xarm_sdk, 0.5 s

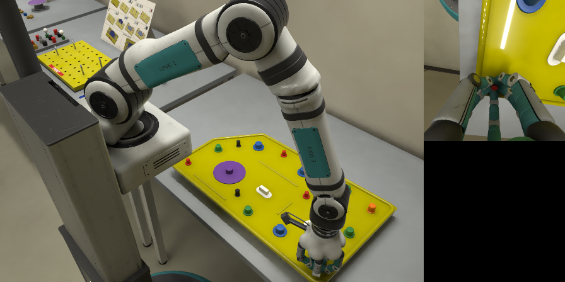R 280 -425 16, 1 0 -100, 73 -68 1, 8, tips 0 -11 146, 12 -4 145, 7 10 146, -7 9 145, -11 -4 144. Base. Camera -239 -686 885, 48 60 -64, 75 -66 -6
arm.set_servo_cartesian([280.1, -425.1, 15.7, 179.6, -0.1, 47.1])
arm.set_gripper_position(42)
arm.move_thumb(0.0, -11.5, 145.9)
arm.move_index(11.6, -3.9, 145.0)
arm.move_middle(7.1, 10.1, 145.6)
arm.move_ring(-7.5, 9.3, 144.7)
arm.move_little(-11.1, -3.7, 144.5)
base.move(0.0, 0.0, 0.0)

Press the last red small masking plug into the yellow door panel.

arm.set_servo_cartesian([280.0, -425.0, 17.3, 180.0, -0.1, 47.1])
arm.set_gripper_position(54)
arm.move_thumb(0.0, -12.5, 146.0)
arm.move_index(12.6, -3.9, 145.1)
arm.move_middle(7.1, 11.1, 145.6)
arm.move_ring(-7.5, 10.4, 144.7)
arm.move_little(-12.1, -3.7, 144.5)
base.move(0.1, -0.2, 0.0)
